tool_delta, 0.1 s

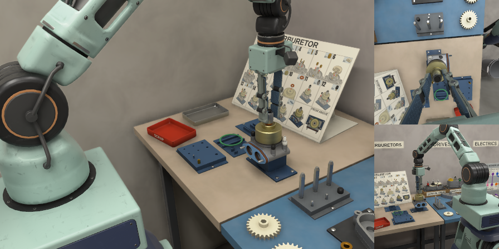R 176 435 880, -1 100 -1, -79 -1 -61, 33. Base. Camera 610, -4 46 89, 100 9 0

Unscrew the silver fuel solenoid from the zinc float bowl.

R499500500501500553500 B500500500
